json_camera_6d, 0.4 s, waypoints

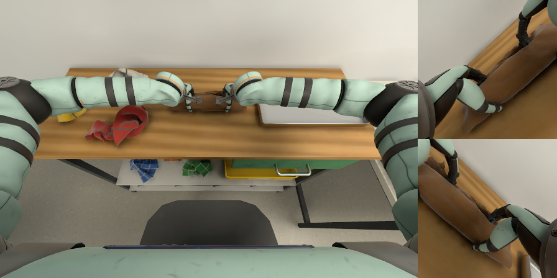R 65 -139 628, -14 45 88, -7 -90 44, 53, tips 13 7 105, 18 73 105, 3 73 105. L -69 -139 627, 14 44 89, -4 90 -44, 52, tips 13 -7 105, 18 -72 105, 4 -72 105. Base. Head 0 55. Camera 1355, 0 -47 -88
{"right": {"position": [0.065, -0.139, 0.628], "rotation": [-0.988, -0.001, -0.156, -0.068, -0.895, 0.441], "gripper": 0.053, "thumb": [0.013, 0.007, 0.105], "index": [0.018, 0.073, 0.105], "middle": [0.003, 0.073, 0.105]}, "left": {"position": [-0.069, -0.139, 0.627], "rotation": [0.989, -0.029, -0.143, -0.038, 0.896, -0.443], "gripper": 0.052, "thumb": [0.013, -0.007, 0.105], "index": [0.018, -0.072, 0.105], "middle": [0.004, -0.072, 0.105]}, "base": [0.000, 0.000, 0.000], "head": [-0.002, 0.960]}

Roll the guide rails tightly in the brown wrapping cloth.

{"right": {"position": [0.065, -0.139, 0.628], "rotation": [-0.988, -0.001, -0.157, -0.069, -0.895, 0.441], "gripper": 0.040, "thumb": [0.013, 0.006, 0.105], "index": [0.017, 0.072, 0.105], "middle": [0.004, 0.072, 0.105]}, "left": {"position": [-0.068, -0.138, 0.627], "rotation": [0.989, -0.029, -0.143, -0.038, 0.895, -0.445], "gripper": 0.051, "thumb": [0.012, -0.006, 0.105], "index": [0.018, -0.072, 0.105], "middle": [0.003, -0.073, 0.105]}, "base": [0.000, 0.000, 0.000], "head": [-0.004, 0.960]}
